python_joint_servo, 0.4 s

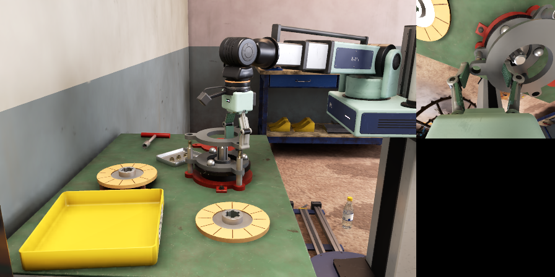R joints -42 95 87 87 0 -95 12, 524 420 128, 0 0 -100, 50 -87 0, 63. Torso joints 665. Base. Camera 545 1320 401, 6 -96 -28, -100 -6 0
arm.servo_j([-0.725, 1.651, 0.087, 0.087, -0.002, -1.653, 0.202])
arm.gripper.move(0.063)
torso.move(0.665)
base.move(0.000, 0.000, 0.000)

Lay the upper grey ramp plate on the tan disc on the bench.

arm.servo_j([-0.790, 1.690, 0.103, 0.103, -0.027, -1.691, 0.263])
arm.gripper.move(0.053)
